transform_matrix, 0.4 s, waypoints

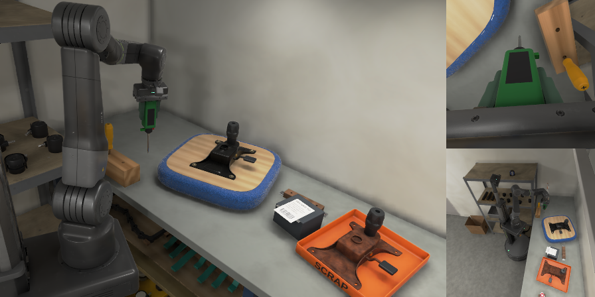R 342 341 1180, -3 17 -99, -100 -5 2, 42. Base. Camera -21 -822 1711, 45 76 -47, 88 -46 9
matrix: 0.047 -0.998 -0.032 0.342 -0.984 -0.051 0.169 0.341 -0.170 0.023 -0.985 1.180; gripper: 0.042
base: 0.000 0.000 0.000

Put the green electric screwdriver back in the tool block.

matrix: 0.372 -0.926 -0.060 0.241 -0.913 -0.377 0.154 0.336 -0.165 -0.002 -0.986 1.166; gripper: 0.032
